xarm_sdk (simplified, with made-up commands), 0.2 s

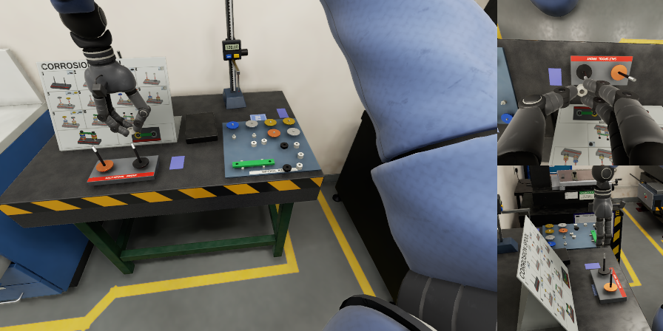R 760 74 170, -1 0 -100, 30 95 0, 6, tips 0 -16 176, 15 14 178, -15 12 178. Base. Camera 133 -34 531, 67 -27 -69, -38 -93 0
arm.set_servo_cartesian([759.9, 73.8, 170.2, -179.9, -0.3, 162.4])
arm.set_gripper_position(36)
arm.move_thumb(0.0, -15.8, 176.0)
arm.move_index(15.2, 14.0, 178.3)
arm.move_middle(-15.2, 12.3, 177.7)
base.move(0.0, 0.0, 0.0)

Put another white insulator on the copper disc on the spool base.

arm.set_servo_cartesian([773.7, 129.9, 166.8, -180.4, 0.2, 164.0])
arm.set_gripper_position(0)
arm.move_thumb(0.0, -7.4, 172.7)
arm.move_index(15.2, 6.3, 175.5)
arm.move_middle(-15.2, 6.6, 176.1)
